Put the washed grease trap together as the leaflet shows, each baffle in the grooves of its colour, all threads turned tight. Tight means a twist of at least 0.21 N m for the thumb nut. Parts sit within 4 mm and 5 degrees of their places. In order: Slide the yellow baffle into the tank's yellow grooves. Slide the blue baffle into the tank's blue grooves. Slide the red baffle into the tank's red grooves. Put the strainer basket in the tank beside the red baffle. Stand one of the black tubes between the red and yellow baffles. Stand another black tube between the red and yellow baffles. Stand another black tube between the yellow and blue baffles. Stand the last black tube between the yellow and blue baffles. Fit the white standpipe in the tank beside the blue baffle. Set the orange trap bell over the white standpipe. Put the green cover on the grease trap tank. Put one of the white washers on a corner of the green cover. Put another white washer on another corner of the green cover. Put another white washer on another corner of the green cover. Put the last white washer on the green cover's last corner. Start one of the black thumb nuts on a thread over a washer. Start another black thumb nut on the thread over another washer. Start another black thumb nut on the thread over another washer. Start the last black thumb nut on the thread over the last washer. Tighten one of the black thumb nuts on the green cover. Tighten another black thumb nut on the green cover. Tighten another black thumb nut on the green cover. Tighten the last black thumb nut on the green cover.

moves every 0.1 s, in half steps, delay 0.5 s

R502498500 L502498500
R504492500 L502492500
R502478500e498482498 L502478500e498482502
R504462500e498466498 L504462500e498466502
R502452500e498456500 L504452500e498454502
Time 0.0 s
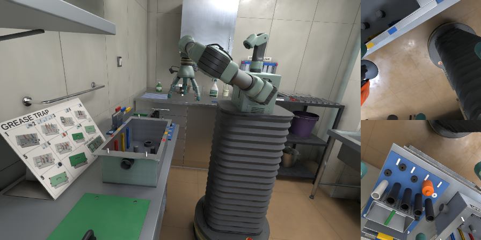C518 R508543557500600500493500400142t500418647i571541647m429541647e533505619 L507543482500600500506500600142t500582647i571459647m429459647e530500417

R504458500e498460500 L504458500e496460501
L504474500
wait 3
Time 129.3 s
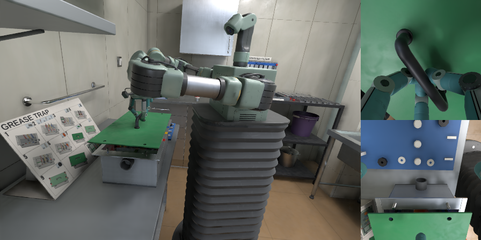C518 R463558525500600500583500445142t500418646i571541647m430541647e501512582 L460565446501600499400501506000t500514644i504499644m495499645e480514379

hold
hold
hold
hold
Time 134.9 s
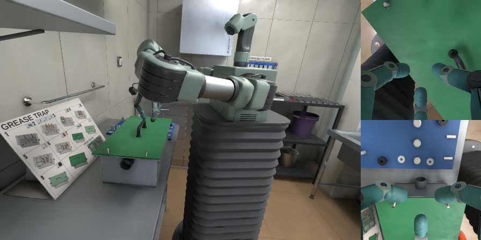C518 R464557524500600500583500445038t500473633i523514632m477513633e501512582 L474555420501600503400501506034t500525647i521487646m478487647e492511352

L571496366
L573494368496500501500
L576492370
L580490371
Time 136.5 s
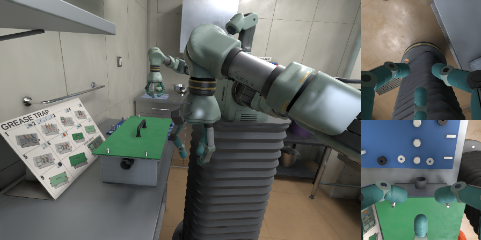C518 R464557524500600500583500445038t500473633i523514632m477513633e501512582 L512554348500600501400500506034t500525647i521487646m478487647e567518311

hold
L501498504
hold
hold
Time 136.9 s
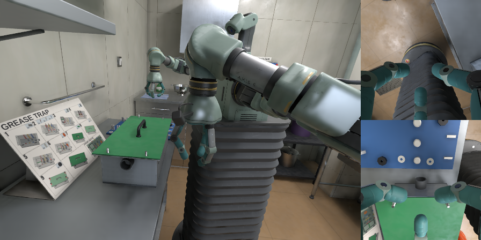C518 R464557524500600500583500445038t500473633i523514632m477513633e501512582 L512554347500600500400500506034t500525647i521487646m478487647e568518311

L501496504
hold
hold
hold
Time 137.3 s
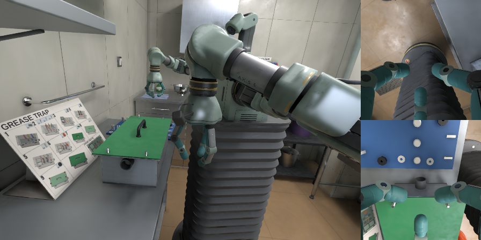C518 R464557524500600500583500445038t500473633i523514632m477513633e501512582 L512554347500600500400500505034t500525647i521487646m478487647e568518311

L502498500 B500500501
B499497507
L502498500 B496493519
B493487533
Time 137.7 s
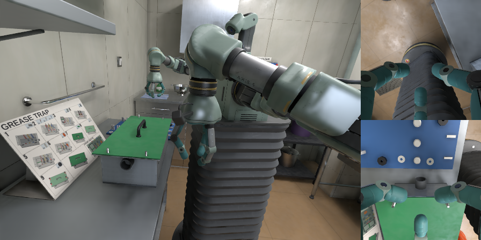C518 R464557524500600500583500445038t500473633i523514632m477513633e501512582 L512554348500600500400500506034t500525647i521487646m478487647e567518311

B490481546
B488476558
B486473567
R501498504 B485470574
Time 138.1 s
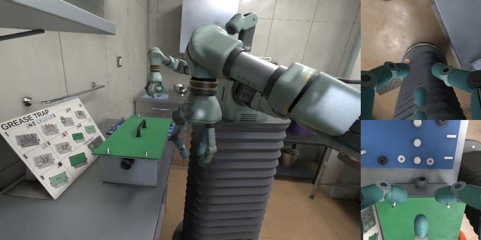C518 R463557523500600500584500445038t500473632i523514632m477513633e500512582 L513554347500600500400500505034t500525647i521487646m478487647e568518311

B485468578
B485468580
B485469578
B485470574
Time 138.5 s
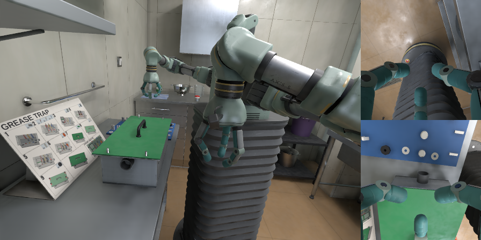C518 R459557517500600500590500456038t500473633i523514632m477513633e488512580 L529554348500600500400500493034t500525647i521487646m478487647e589518319

B486473567
B488477558
B491481547
B493486534
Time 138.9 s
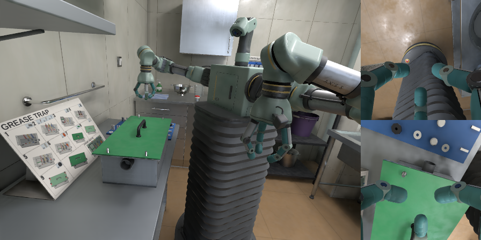C518 R453557504500600500597500477038t500473632i523514632m477513633e467512572 L558554355500600500404500471034t500525647i521487646m478487647e623518340

B496492520
hold
hold
hold
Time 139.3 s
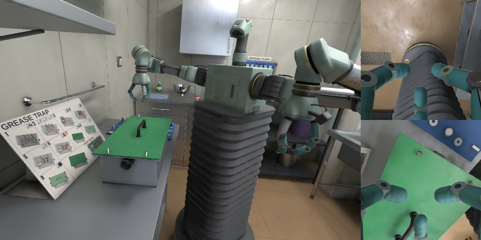C518 R450557493500600500600500496038t500473632i523514632m477513633e451512561 L582553367500600500412500453034t500525647i521487646m478487647e649518364

hold
hold
hold
hold
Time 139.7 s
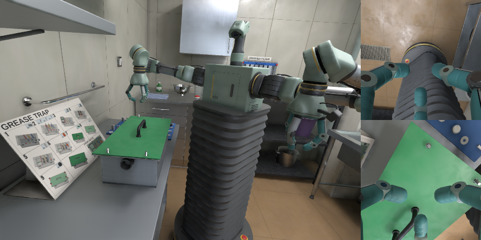C518 R449557488500600500600500503038t500473632i523514632m477513633e446512557 L589553372500600500415500447034t500525647i521487646m478487647e656518373

hold
hold
hold
hold
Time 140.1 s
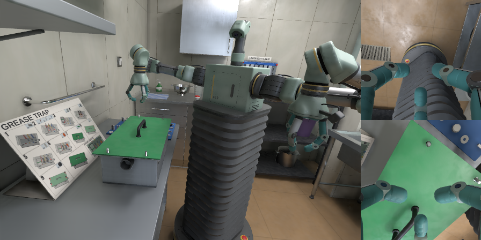C518 R449557488500600500600500503038t500473633i523514632m477513633e446512557 L590554371500600500415500447034t500525647i521487646m478487647e656518373

hold
R494506517500498500500
R486514535500496500500
R470530561500492500500
